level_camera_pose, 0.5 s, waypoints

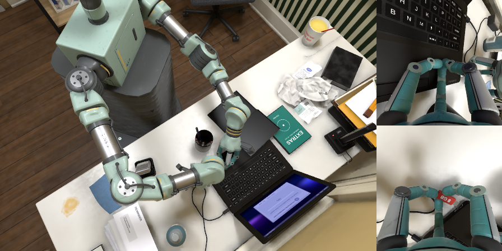R 15 1049 116, -26 97 -4, 72 22 65, 13, tips 0 -11 131, 14 7 133, -14 7 132. L 153 1039 181, -13 71 -69, -14 -70 -70, 3, tips 0 14 146, 7 3 142, -6 3 142. Base. Camera 1065, 0 95 32, 100 1 0
R504762279474597496572522565013t500500500i500500500m500500500 L538760295487571431486430430003t500500500i500500500m500500500 B500500500

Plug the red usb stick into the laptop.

R505763279473596496570522568001t500501500i485497489m513499494 L538762295487572432486431429001t500496499i499494502m502492502
